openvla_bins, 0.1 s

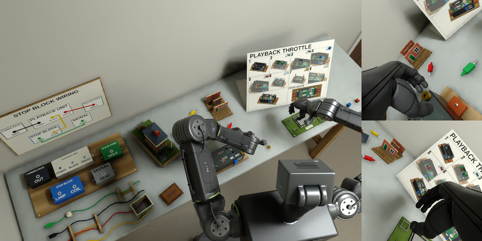R 500 -24 1460, -2 49 87, -49 -77 42, 24, tips 12 21 104, 20 58 106, 5 58 105, -8 34 56, -18 33 50. L 241 91 1474, -2 49 87, 27 84 -47, 27, tips 10 -17 105, 20 -57 106, 5 -57 106, -9 -35 55, -18 -33 49. Base. Camera 2256, 2 -49 -87

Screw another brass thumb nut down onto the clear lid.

128 128 128 128 128 128 78 128 128 128 128 128 128 128 128 128 128 128 128 128 128 128 127 128 127 128 118 109 59 129 127 128 128 128 128 128 128 128 128 128 128 128 128 128 128 128 128
